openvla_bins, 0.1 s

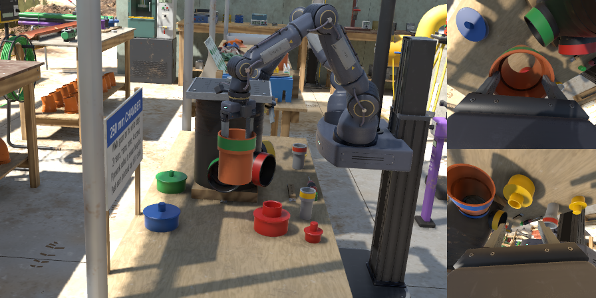R 184 -135 2333, 7 88 -46, 78 24 57, 70. L 43 -35 1697, -4 95 30, 75 -17 64, 91. Base. Camera 1420, 4 -95 -30

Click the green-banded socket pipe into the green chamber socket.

128 128 128 128 128 128 161 135 118 125 128 128 128 216 128 128 128
